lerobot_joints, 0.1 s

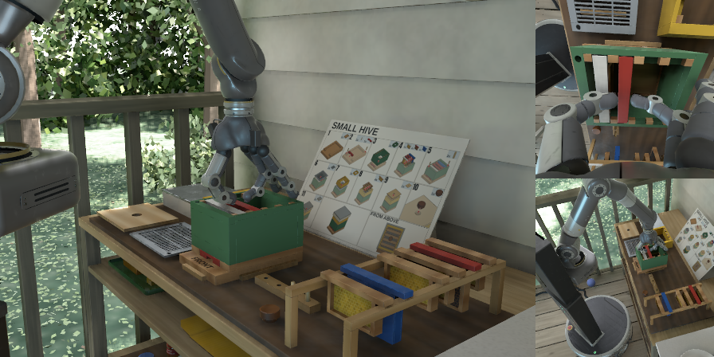R joints 44 30 18 117 -26 41 10, 476 -228 146, 0 0 -100, 81 -59 0, 19, tips 0 -23 158, 30 116 163, 0 19 161, -30 116 164. Torso joints 796. Base. Camera -542 -611 445, 93 30 -23, 30 -95 0
{"j1.pos": 43.7, "j2.pos": 29.5, "j3.pos": 17.7, "j4.pos": 117.1, "j5.pos": -26.1, "j6.pos": 41.4, "j7.pos": 9.7, "grip.pos": 12, "thumb_x.pos": 0.0, "thumb_y.pos": -22.7, "thumb_z.pos": 158.2, "index_x.pos": 30.3, "index_y.pos": 116.1, "index_z.pos": 163.5, "middle_x.pos": 0.0, "middle_y.pos": 19.3, "middle_z.pos": 160.6, "ring_x.pos": -30.3, "ring_y.pos": 115.8, "ring_z.pos": 164.5, "t1.pos": 796.4, "forward.pos": 0.0, "left.pos": 0.0, "turn_left.pos": 0.0}

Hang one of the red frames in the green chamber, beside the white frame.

{"j1.pos": 43.9, "j2.pos": 29.2, "j3.pos": 17.9, "j4.pos": 117.0, "j5.pos": -26.0, "j6.pos": 41.9, "j7.pos": 9.4, "grip.pos": 13, "thumb_x.pos": 0.0, "thumb_y.pos": -22.9, "thumb_z.pos": 158.2, "index_x.pos": 30.3, "index_y.pos": 116.5, "index_z.pos": 162.9, "middle_x.pos": 0.0, "middle_y.pos": 19.1, "middle_z.pos": 160.7, "ring_x.pos": -30.3, "ring_y.pos": 116.9, "ring_z.pos": 163.5, "t1.pos": 796.4, "forward.pos": 0.2, "left.pos": 0.0, "turn_left.pos": 0.0}
